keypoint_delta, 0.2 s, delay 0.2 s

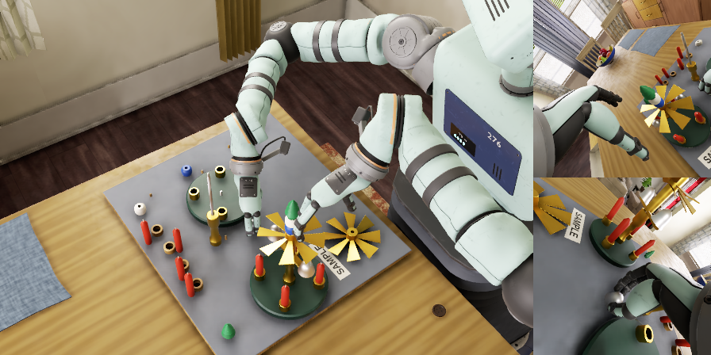R -29 1017 739, 0 100 0, -1 0 -100, 20, tips 13 22 104, 20 54 105, 6 55 105. L 90 776 571, 0 100 0, 87 0 49, 81, tips 13 10 103, 18 -89 104, 3 -90 105. Camera 1049, 0 76 65, 100 0 0

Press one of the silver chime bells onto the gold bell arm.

R499465518500499482501499518t501508499i500497499m500496499 L500500500
